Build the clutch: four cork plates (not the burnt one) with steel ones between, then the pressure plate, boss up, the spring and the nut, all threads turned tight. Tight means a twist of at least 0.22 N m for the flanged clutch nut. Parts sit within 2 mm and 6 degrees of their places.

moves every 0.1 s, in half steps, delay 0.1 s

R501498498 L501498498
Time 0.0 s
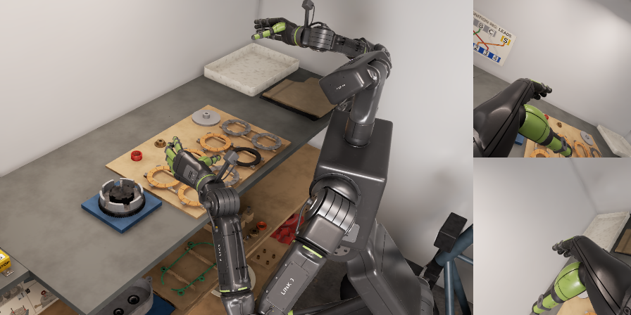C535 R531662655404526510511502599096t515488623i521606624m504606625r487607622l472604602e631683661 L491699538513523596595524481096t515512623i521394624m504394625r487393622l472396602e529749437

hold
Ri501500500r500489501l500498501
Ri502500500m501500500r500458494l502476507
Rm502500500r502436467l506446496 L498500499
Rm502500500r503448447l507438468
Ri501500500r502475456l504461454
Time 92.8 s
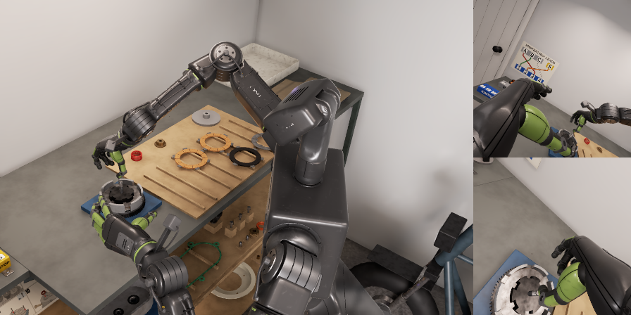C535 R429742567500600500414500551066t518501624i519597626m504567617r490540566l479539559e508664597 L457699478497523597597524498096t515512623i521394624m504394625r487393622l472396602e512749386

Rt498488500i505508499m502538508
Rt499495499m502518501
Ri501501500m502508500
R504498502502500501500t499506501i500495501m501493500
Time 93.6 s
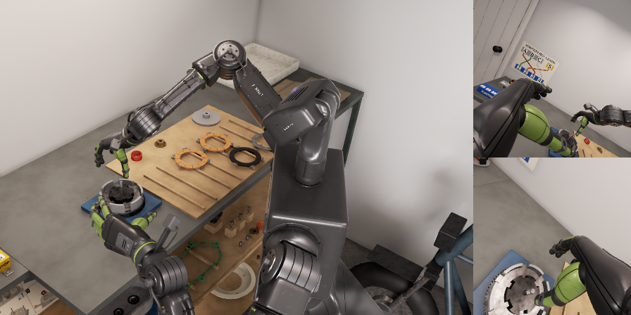C535 R432740571492600504415491551074t515503625i524592626m506593626r490540566l479539559e512663601 L457699478497523597597524498096t515512623i521394624m504394625r487393622l472396602e512749386

R541470558514502529500t500513500i500489500m500488500
R544468561516502530500t500513500i500488500m500488500
R543468563515502532500t500511500i500488500m500488500
R543468563515502532500t500509500i500488500m500487500
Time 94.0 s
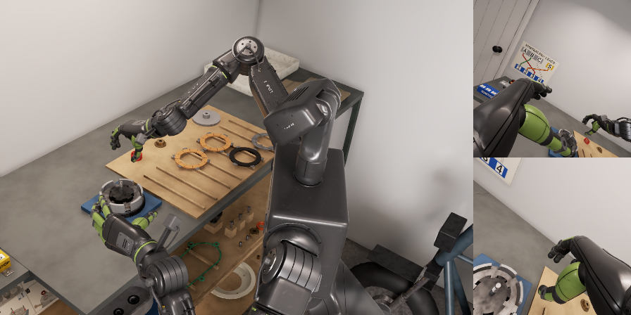C535 R440733585469594514420466550046t515517625i524579626m506577626r490540566l479539559e528665612 L457699478497523597597524498096t515512623i521394624m504394625r487393622l472396602e512749386

R547472569514504529500t500509500i500488500m500494500
R552478573514504525500t500502500i500495500m500494500
R557496577506504511500t500503500i500496500
R561514577498504495500t500502499m500497499
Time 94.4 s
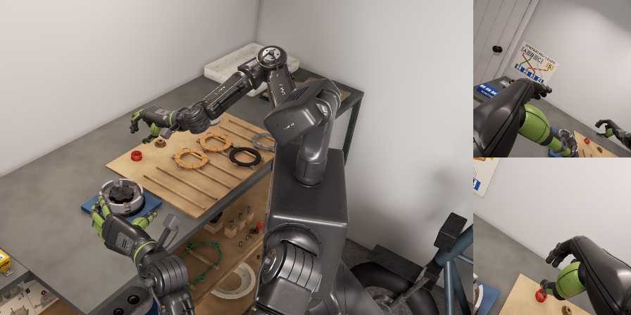C535 R450729602454586523429449549030t515523625i524569626m506568626r490540566l479539559e549680624 L457699478497523597597524498096t515512623i521394624m504394625r487393622l472396602e512749386

R556530568490504481500t501511498i499493499m500495498r500500498l500500499
R550540557485502472500t500504499i500498499m500498499r499500500l501500500
R548546552482502469500t501509498i500495499m500496499r500500498l500500499e548624494
R547548554483502467500t499496501i501503500m500503501r500500501l500500501e535588488
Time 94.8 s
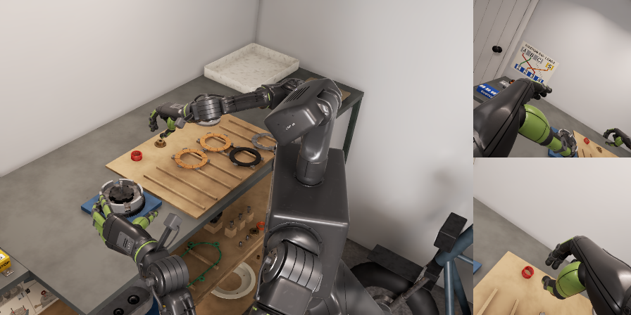C535 R462738615471595514423468555019t516530623i523564625m506565624r490540565l479539559e565708626 L457699478497524597597524498096t515512623i521394624m504394625r487393622l472396602e512749386

R546546556486502466500i500503501m500503501
R545544553485502468500
R543550548488502476500
R536552543492502484500
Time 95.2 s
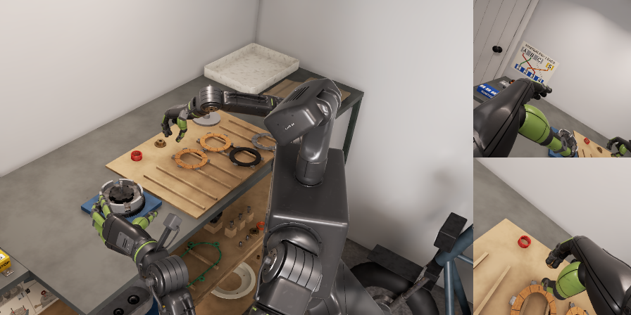C535 R472749627493600504419492558026t515527624i524567626m506567625r490540566l479539560e570719624 L457699478497524597597524498096t515512623i521394624m504394625r487393622l472396602e512749386

R527544530496502490500
R518532520
R508516507
R502504501
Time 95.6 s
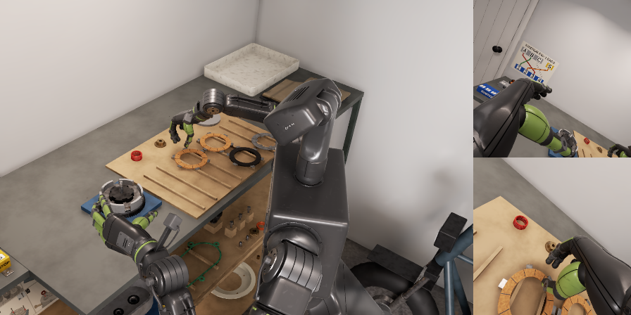C535 R477757632497600501419497559026t515526624i523568626m506567625r490540566l479539560e573724622 L457699478497524597597524498096t515512623i521394624m504394625r487393622l472396602e512749386

hold
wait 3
R499496497
hold
hold
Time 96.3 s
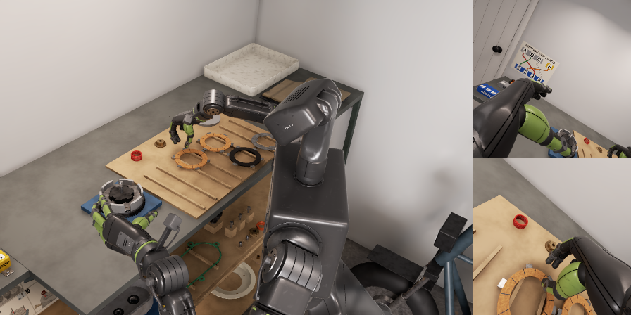C535 R476757632497600502419497559026t515526624i523568626m506567625r490540566l479539560e573723622 L457699478497524597597524498096t515512623i521394624m504394625r487393622l472396602e512749386

hold
R502508496
R500522496
R499532497
R499536497
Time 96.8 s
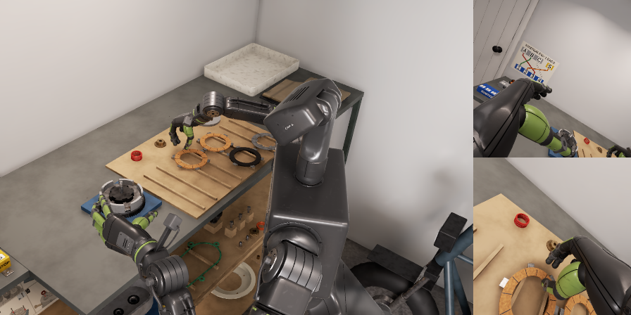C535 R476760632498600502419497559026t515526624i523568626m506567625r490540566l479539560e573724621 L457699478497523597597524498096t515512623i521394624m504394625r487393622l472396602e512749386

R501532498e505502498
R502524496
R502512496
hold
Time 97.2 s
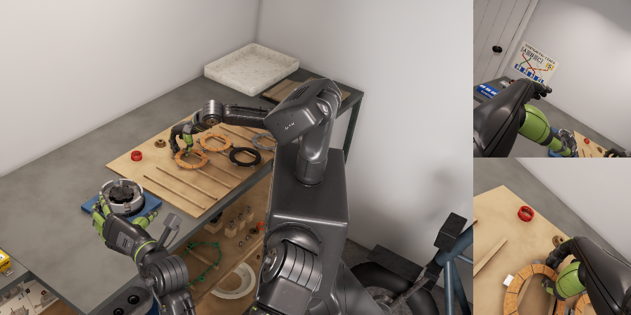C535 R476767631498600502419497559026t515526624i523568626m506567625r490540566l479539560e574725621 L457699478497524597597524498096t515512623i521394624m504394625r487393622l472396602e512749386

R500498500
hold
Rt500505500i500494500m500495500
hold
Rt500505500i500494500m500495500
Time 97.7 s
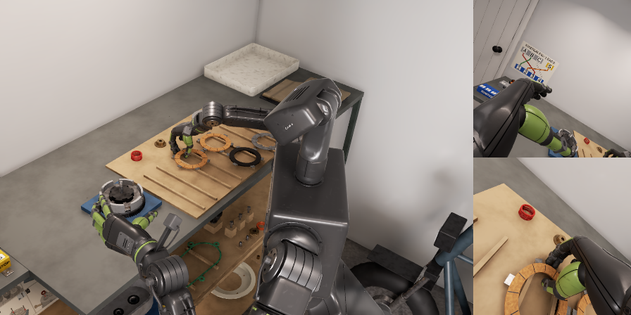C535 R476767632497600502419497559019t515530624i524563626m506564625r490540566l479539560e574725621 L457699478497524597597524498096t515512623i521394624m504394625r487393622l472396602e512749386

Rt500504500i500494500m500495500
Rt500504500i500494500m500495500
Rt500504500i500494500m500495500
Rt500500499i500498499m500499500
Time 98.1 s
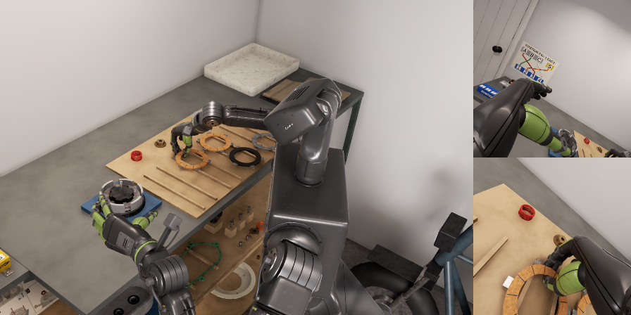C535 R476767632497600502419497559011t515532625i524558626m506559626r490540566l479539560e574725621 L457699478497523597597524498096t515512623i521394624m504394625r487393622l472396602e512749386

Rt501507498i499496498m500498498r500500499l500500499
Rt502514495i499493497m500495497r500500497l501500497
Rt502519494i498491497m499493497
Rm499493497r500500497
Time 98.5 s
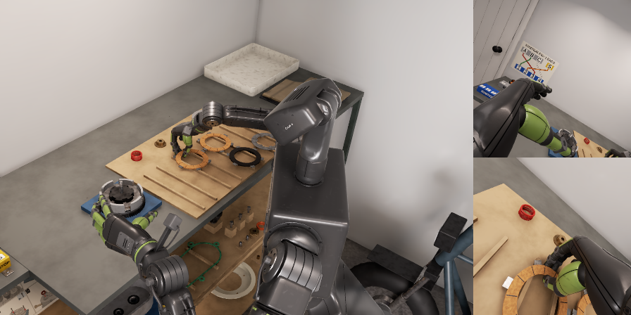C535 R476767632497600502419497559009t515534624i524558626m506558625r490540564l479539557e574725621 L457699478497524597597524498096t515512623i521394624m504394625r487393622l472396602e512749386

Rr500500497l501500498
Ri498490497l501500498
Ri498490496r500500497l500500498
Rr500500497l500500498
hold
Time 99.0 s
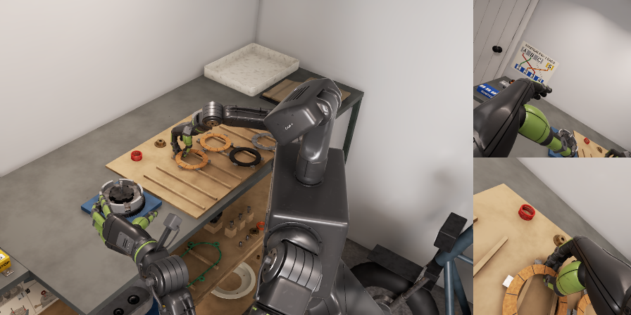C535 R476767632497600502419497559009t515534624i524558626m506558625r490540560l479539554e574725621 L457699478497524597597524498096t515512623i521394624m504394625r487393622l472396602e512749386

Rr500501497l500501498
R499494497
R499482497
R501470498r499501499l500501499
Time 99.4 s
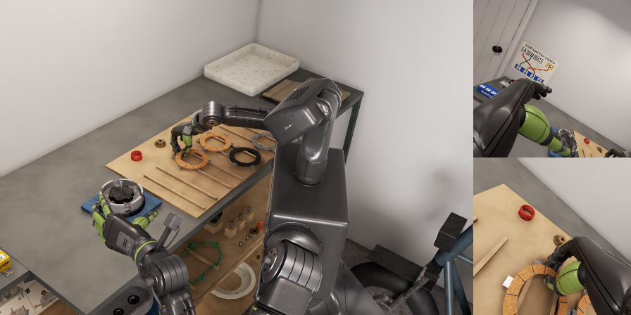C535 R476766631497600502419497559009t515534624i523558625m506558625r491541557l479540552e574725621 L457699478497524597597524498096t515512623i521394624m504394625r487393622l472396602e512749386

R501464498
R501464498
R501476498r500501499l500501499
hold
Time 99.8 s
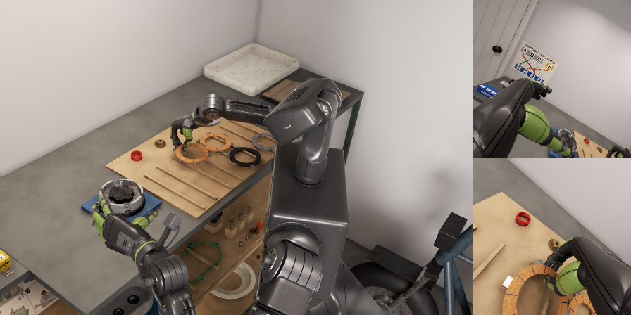C535 R476759631497600502419497559009t515534624i523558625m506558625r490542557l478541552e573724622 L457699478497523597597524498096t515512623i521394624m504394625r487393622l472396602e512749386

hold
R496482494
R492460488
R481436477502500505500
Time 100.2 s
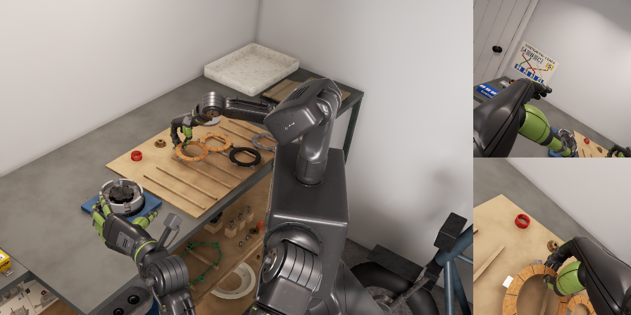C535 R475756630497600502419497559009t515534624i523558625m506558625r490542556l478542551e572722623 L457699478497524597597524498096t515512623i521394624m504394625r487393622l472396602e512749386

R473422465506500511500
R461422452511498520500
R454430444517498528500
R450438443517498533500
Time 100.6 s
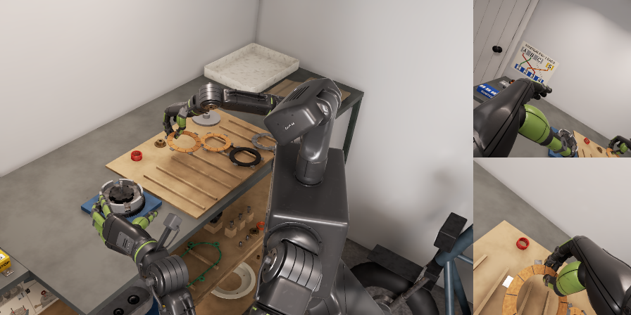C535 R467740621483598510420480557009t515534624i523558625m506558625r490542556l478542551e567713625 L457699478497524597597524498096t515512623i521394624m504394625r487393622l472396602e512749386

R450442443516500535500
R450444443516500535500e460386508
R449446440517500533500
R442456431512498524500
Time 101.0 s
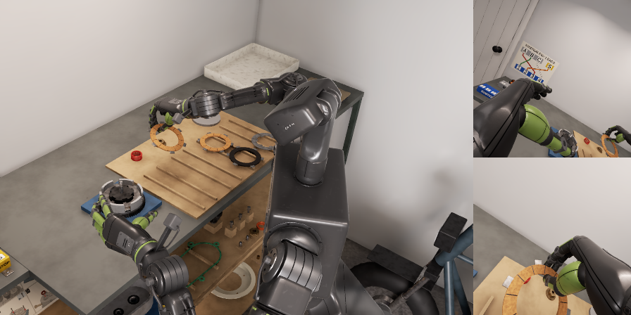C535 R455728610459589522428454553009t515534624i523557625m506558625r490542556l478542551e558689626 L457699478497524597597524498096t515512623i521394624m504394625r487393622l472396602e512749386

R437468422505498513500
R437492420496498494500
R443512423488498478500
R453522431482498469500
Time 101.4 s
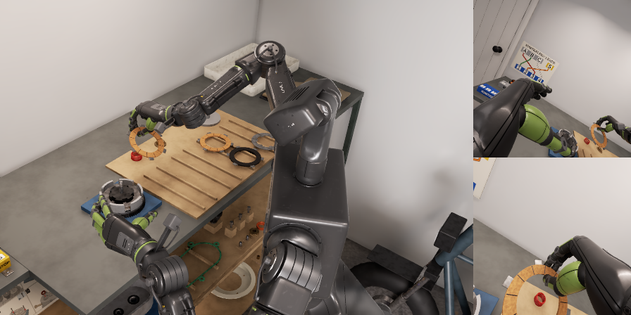C535 R442726593461590520426457552009t515534624i523557625m506558625r490542556l478542551e535666616 L457699478497523597597524498096t515512623i521394624m504394625r487393622l472396602e512749386

R458526438481500466500
R460528440483500467500
R460530440483498467500
R461536443483498472500e431508457
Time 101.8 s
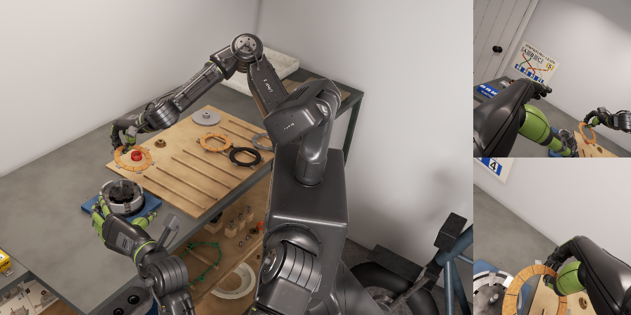C535 R433734578486599507418484555009t515534624i523557625m506558625r490542556l478542551e518660603 L457699478497523597597524498096t515512623i521394624m504394625r487393622l472396602e512749386

R464540446486500477500e435530469
R475540462493500486500e450534480
R486532477498498495500
R496516490
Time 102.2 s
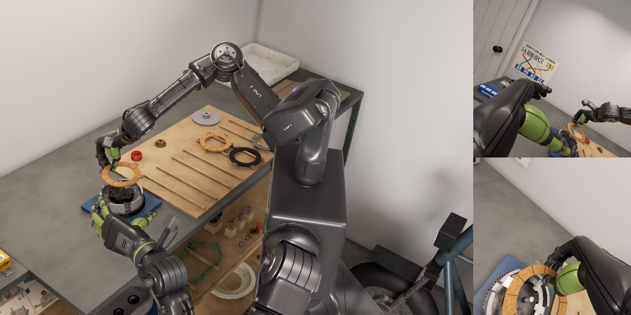C535 R427742569498600501417498555009t515534624i523557625m506558625r490542556l478542551e507665598 L457700478497523597597523498096t515512623i521394624m504394625r487393622l472396602e512749386

hold
R504498502
hold
hold
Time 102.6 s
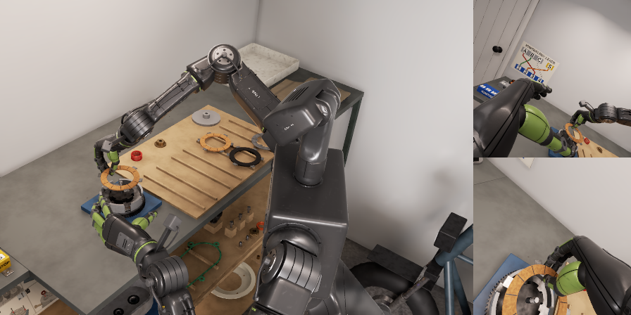C535 R427743569497600501417497555009t515534624i523557625m506558625r490542556l478542551e506666597 L457699478497523597597524498096t515512623i521394624m504394625r487393622l472396602e512749386

hold
R503498503
hold
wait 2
R502510501
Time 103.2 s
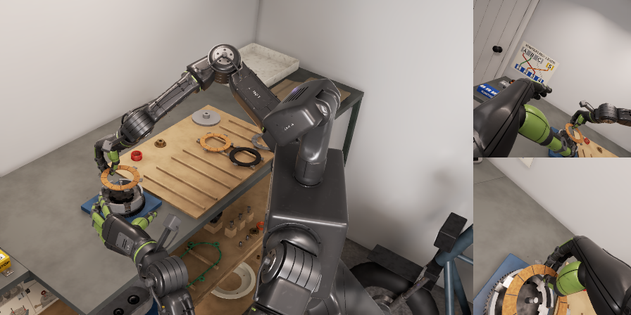C535 R427743569497600501417497555009t515534624i523557625m506558625r490542556l478542551e507666598 L457699478497523597597524498096t515512623i521394624m504394625r487393622l472396602e512749386

R502524501500502500500
R504534500
R503536499
R503534499498500499500
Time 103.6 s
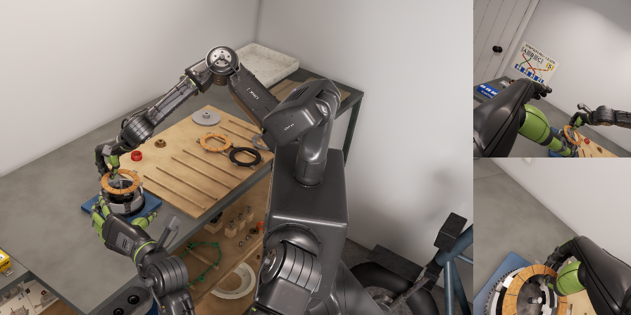C535 R427749569498600501417498556009t515534624i523557625m506558625r490542556l478542551e504668597 L457699478497523597597524498096t515512623i521394624m504394625r487393622l472396602e512749386

R503528499
R504516500
hold
hold
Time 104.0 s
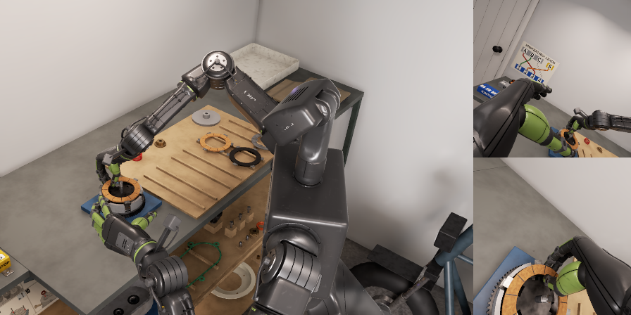C535 R427754569498600500417498556009t515534624i523557625m506558625r490542556l478542551e503670597 L457699478497523597597524498096t515512623i521394624m504394625r487393622l472396602e512749386

Rt501513496i499493497m500495498r500501500
Rt500504499i500497499m500498499
Rt500499500i500501500m500501500r500499500
Rt500497500i500503500m500503500r500499500
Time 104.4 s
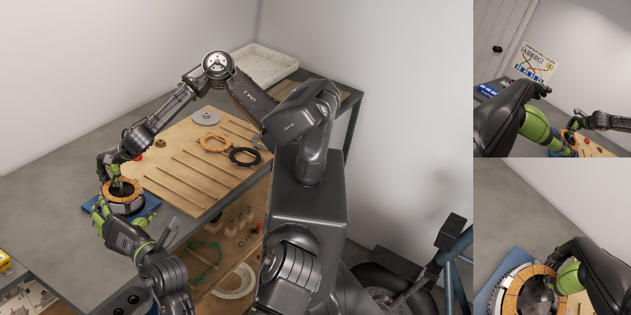C535 R428754569498600500417498556010t514533624i524558625m506558625r490543556l478542551e503670597 L457699478497523597597524498096t515512623i521394624m504394625r487393622l472396602e512749386

Rt500496500i500506500m500505500
Rt501494500i500509500m500507500r500499504l500498504
Rt501496500i500506500l500499503
Rr500499507l501498506
